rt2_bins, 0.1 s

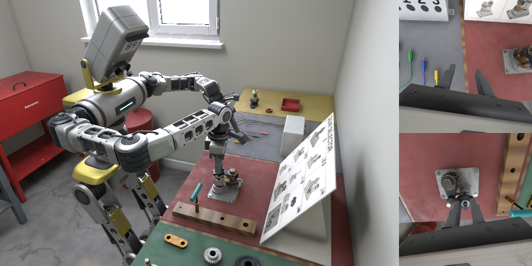R 485 -17 111, -1 0 -100, 22 -98 0, 23. L 458 243 105, 53 -12 -84, -21 -98 0, 46. Camera 744 -725 680, -36 79 -50, 91 40 -3

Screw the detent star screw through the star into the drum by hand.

0 128 128 128 129 128 172 202 128 128 128 128 128 128 148
